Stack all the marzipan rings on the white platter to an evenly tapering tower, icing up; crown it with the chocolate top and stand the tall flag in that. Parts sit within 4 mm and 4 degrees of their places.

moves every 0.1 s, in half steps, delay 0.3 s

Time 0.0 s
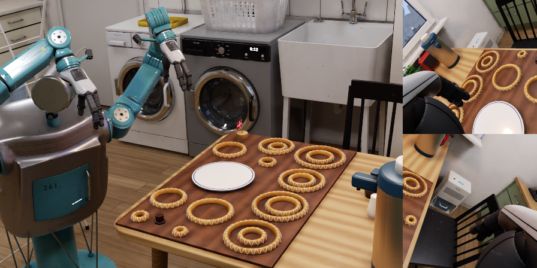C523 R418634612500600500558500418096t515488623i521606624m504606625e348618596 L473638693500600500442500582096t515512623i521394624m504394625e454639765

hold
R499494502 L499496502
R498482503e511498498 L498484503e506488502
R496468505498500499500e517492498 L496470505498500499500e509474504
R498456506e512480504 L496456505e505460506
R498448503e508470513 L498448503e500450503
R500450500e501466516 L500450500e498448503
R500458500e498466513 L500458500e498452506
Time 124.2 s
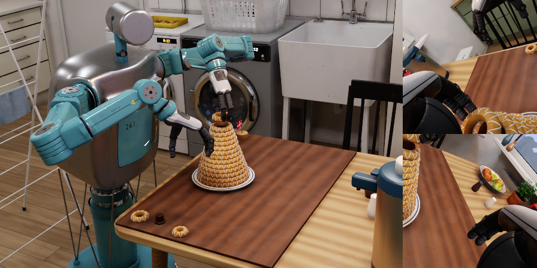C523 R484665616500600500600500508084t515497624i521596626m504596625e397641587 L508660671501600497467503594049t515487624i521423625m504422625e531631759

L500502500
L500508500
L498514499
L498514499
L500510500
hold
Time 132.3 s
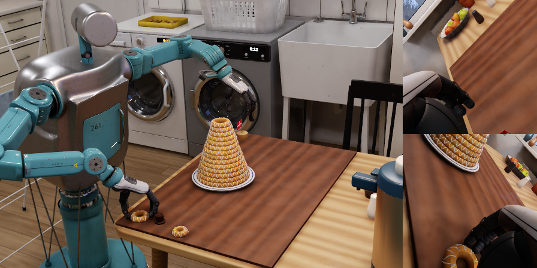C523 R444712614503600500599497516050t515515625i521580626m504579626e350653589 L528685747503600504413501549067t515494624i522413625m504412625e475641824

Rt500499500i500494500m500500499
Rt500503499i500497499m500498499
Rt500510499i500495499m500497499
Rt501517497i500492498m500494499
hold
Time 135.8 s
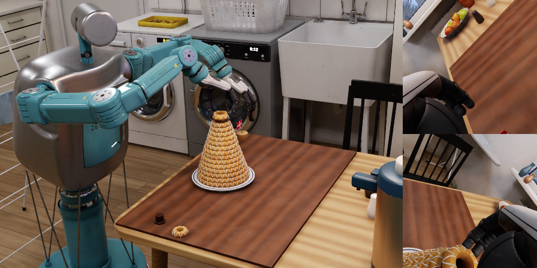C523 R508657671503600500599497516040t516518624i521573625m504573625e429632623 L528685747503600504413501549067t515494624i522413625m504412625e475641824

R499512502e498500496 Lt500488500i500512500m500512500
R500512503 Lt500489500i500512500m500512500
R500508500 Lt500490500i500512500m500512500
R500504500 Lt500491500i500512500m500512500
Lt500490500i500505500m500505500
Lt500497500i500504500m500505500
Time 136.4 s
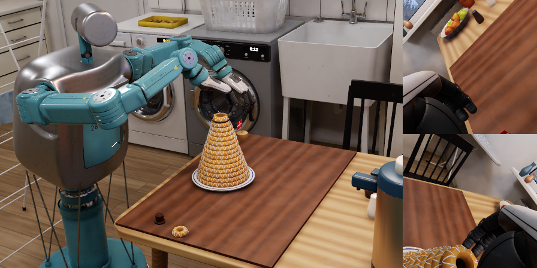C523 R508660672503600500599497516040t516518624i521573625m504573625e429633623 L528685747503600504413501549041t515482624i522426625m504426625e475641824

Rt500515497m501493498 Lt500496500
Rt500513498i499492499m501494498 Lt500498499i499503499
Rt500505499i500497499m500497499 Lt500499500i500501500
Rt500499500i500501500m499500500 Lt500498500i500502500
R500498500t500499500m500501500 Lt500494499i500504499m500502499
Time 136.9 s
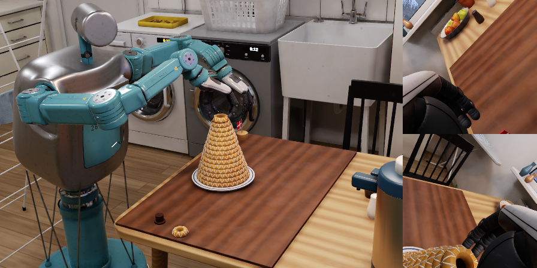C523 R508660672503600500599497516040t515518624i521573625m504573625e429633623 L528685747503600504413501549022t515473625i521436626m504436626e475641824

Rt500499500i500502500m500502500 Lt500499500i500499500m501500500
R498482499t500499500i500502500m500503500 Li500498500m500499500
R498464493t500496500i500505500m500505500 Lm500499500
R485468466t500494500i500507500m500508500 Lt500501500
R469490431
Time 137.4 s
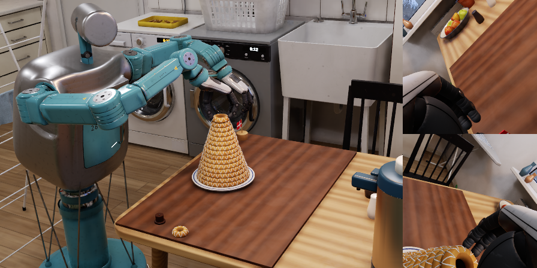C523 R508659672503600500599497516044t515516624i521575625m504575625e429632623 L528685747503600504413501549016t515469624i521438625m504437625e475641824

R461516410
R460532407t500499500e444526432
R462540411i500501500e440528437
R462544411
R462550411m501500500
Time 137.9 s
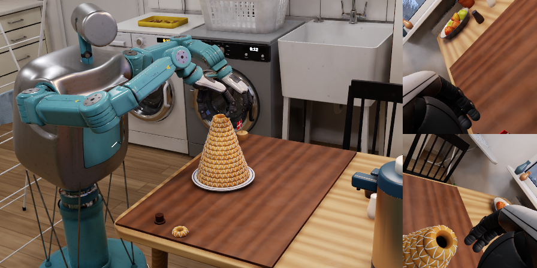C523 R502657657503600500599497516058t515510624i521582625m503583625e419634610 L528685747503600504413501550019t515470624i521436625m504436625e475641824

R463550414
R463552417
R463554417
R463556417e436526472
R465558418e440522477
